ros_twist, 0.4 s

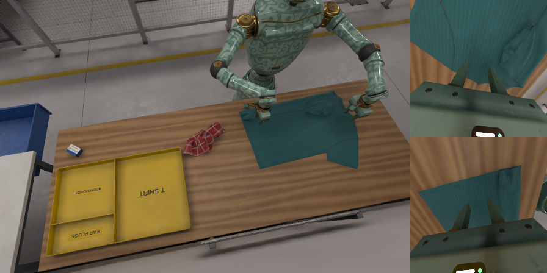R 544 -251 144, 0 0 -100, -100 -5 0, 39. L 618 244 146, 0 -1 -100, -100 -5 0, 45. Base. Camera 1054 -618 1137, -42 5 -91, 18 98 -3

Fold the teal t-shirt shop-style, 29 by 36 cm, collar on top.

right_twist: {linear: {x: 0.000, y: 0.000, z: 0.000}, angular: {x: 0.00, y: 0.00, z: 0.00}}
right_gripper: {position: 0.039}
left_twist: {linear: {x: 0.000, y: 0.000, z: 0.000}, angular: {x: 0.00, y: 0.00, z: 0.00}}
left_gripper: {position: 0.045}
cmd_vel: {linear: {x: 0.102, y: 0.000}, angular: {z: 0.004}}
